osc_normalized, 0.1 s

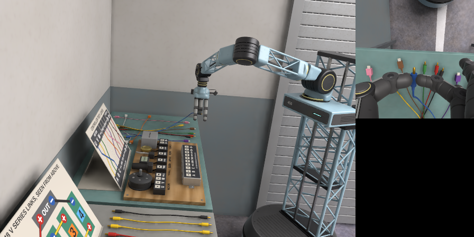R 529 -451 952, 1 1 -100, 39 92 1, 5, tips 0 -17 158, 30 94 177, 0 12 161, -30 94 176. Base. Camera 1521 1371 1612, -40 -86 -32, -92 39 8

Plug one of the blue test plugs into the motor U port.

[-0.033, 0.012, -0.045, -0.031, -0.063, 0.000, 1.00, 0.000, 0.000, 0.000, 0.000, 0.000, 0.000, 0.000, 0.000, 0.000, 0.000, 0.000, 0.000, 0.000, 0.000, 0.000]
